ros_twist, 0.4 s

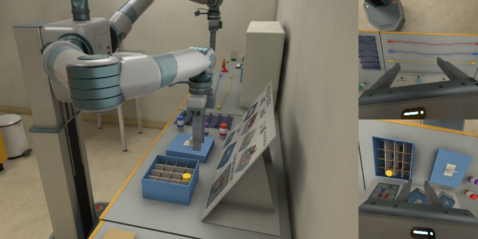R 510 -321 108, 0 -1 -100, 18 98 -1, 42. L 561 447 242, 0 0 -100, 0 100 0, 128. Base. Camera 520 -1123 539, -8 91 -40, 100 8 -1

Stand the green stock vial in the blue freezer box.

right_twist: {linear: {x: 0.069, y: 0.254, z: -0.001}, angular: {x: 0.00, y: 0.00, z: 0.00}}
right_gripper: {position: 0.042}
left_twist: {linear: {x: 0.000, y: 0.001, z: -0.001}, angular: {x: 0.00, y: 0.00, z: 0.00}}
left_gripper: {position: 0.128}
cmd_vel: {linear: {x: 0.000, y: 0.000}, angular: {z: 0.000}}
